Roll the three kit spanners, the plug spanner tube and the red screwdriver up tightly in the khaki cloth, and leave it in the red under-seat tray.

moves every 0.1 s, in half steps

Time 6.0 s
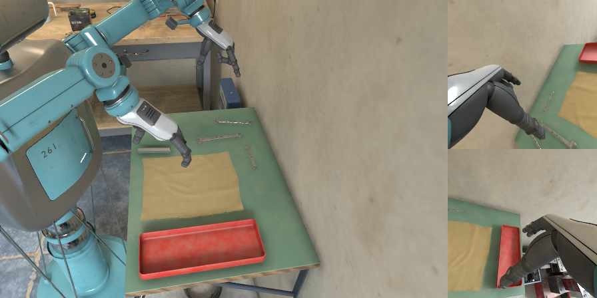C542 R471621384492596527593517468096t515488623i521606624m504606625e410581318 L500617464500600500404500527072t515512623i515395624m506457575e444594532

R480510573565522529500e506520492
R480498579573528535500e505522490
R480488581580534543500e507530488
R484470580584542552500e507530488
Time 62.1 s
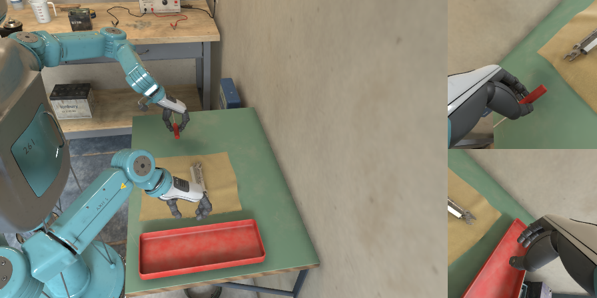C542 R485668376500600499599500516033t515523624i521571625m504571625e419631312 L465685478495600499403495476014t515468624i522440625m504439625e405634536

L550496395497502511500e584506410
L550496393497502509500e574500407
L550496393497504509500
L550496393497504509500
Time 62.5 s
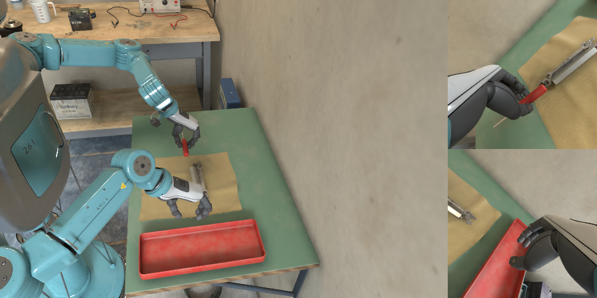C542 R485668376500600499599500516033t515523624i521571625m504571625e419631312 L475684455487599497403487478014t515468624i522440625m504439625e421635516

L552496393497502509500
L550498393498502509500
L548498396498502509500
L547504405497502509500
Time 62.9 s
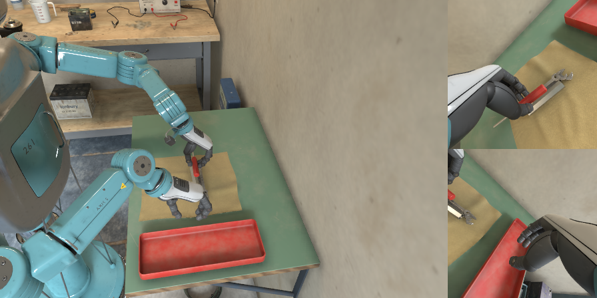C542 R485668376500600499599500516033t515523624i521571625m504571625e419631312 L486683433479598496405478479014t515468624i522440625m504439625e430634490

L539514420498502507500
L523528451499502502500
L510534485e497506476
L502532501
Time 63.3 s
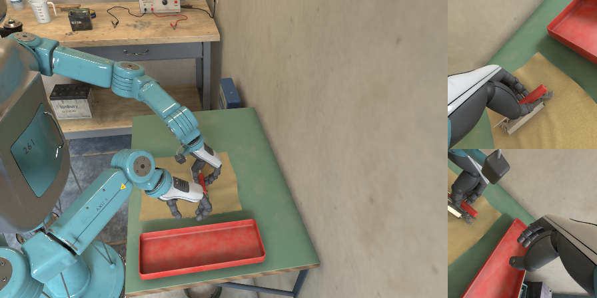C542 R485668376500600499599500516033t515523624i521571625m504571625e419631312 L491688421475597496405474481014t515468624i522440625m504439625e431634474

L501522504
L500514500
hold
hold
